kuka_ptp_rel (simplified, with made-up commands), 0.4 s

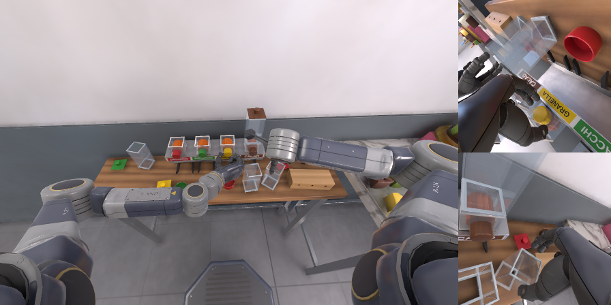R joints 43 83 -93 116 47 -103 106, 457 -198 945, 0 -1 -100, 79 -62 0, 68, tips 15 5 125, 24 88 126, 6 89 125, -10 40 66, -22 39 60. L joints 34 62 -112 113 -19 -52 -17, 498 -17 947, 99 4 -10, 0 94 34, 43, tips 15 -18 124, 24 -76 125, 7 -76 125, -10 -40 66, -22 -39 60. Torso joints 561. Base. Camera 112 -4 1419, 65 -3 -76, -4 -100 0

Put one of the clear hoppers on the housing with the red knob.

R: PTP_REL {A1 -0.19, A2 0.21, A3 -0.88, A4 -0.42, A5 0.45, A6 0.68, A7 0.44}
L: PTP_REL {A1 5.76, A2 -13.03, A3 4.88, A4 0.29, A5 0.79, A6 4.00, A7 -16.07}
L: GRIP(43.1)
SET_torso({t1 1.3})
